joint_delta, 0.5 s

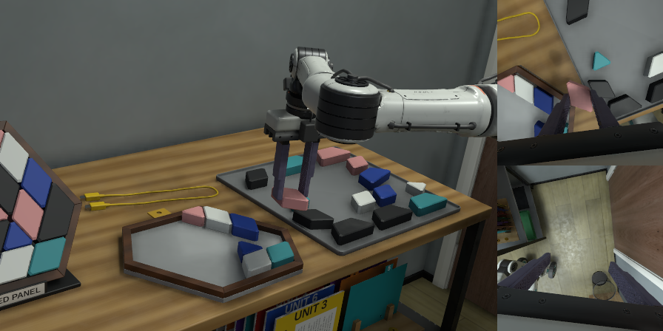R joints -40 125 36 75 118 -88 6, 483 -473 226, 0 0 -100, 0 -100 0, 128. L joints 67 94 -70 114 -90 86 22, 338 466 82, 0 -1 -100, 4 -100 1, 46. Torso joints 328. Base. Camera -821 1101 692, 83 -39 -39, -37 -92 11

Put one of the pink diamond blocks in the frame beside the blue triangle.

R500500500500500500500500 L505636432431535439184490 B500500500
